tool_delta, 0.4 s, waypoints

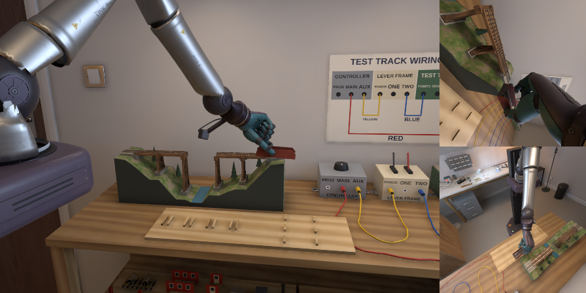R 138 301 1018, 68 72 -11, 16 0 99, 19, tips 15 23 124, 15 67 126, 7 45 63, -10 43 56, -22 42 51. Base. Camera 506, -1 27 96, 100 3 0

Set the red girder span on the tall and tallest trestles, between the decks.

R608565388502495502485t501513497i502488497m500500500r500500500l500500500 B500500500
